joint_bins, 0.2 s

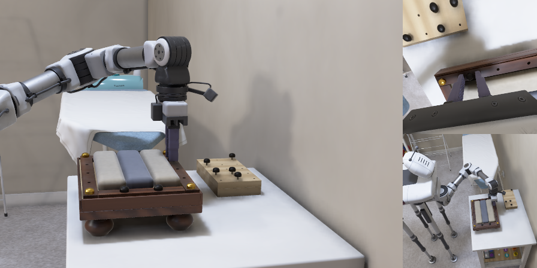R joints -49 105 76 111 71 98 115, 675 -69 101, 0 0 -100, 0 -100 0, 26. Torso joints 486. Base. Camera 464 -1185 384, 24 95 -20, 97 -24 2

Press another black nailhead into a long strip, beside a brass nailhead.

128 129 126 126 126 130 128 16 128 128 128 128
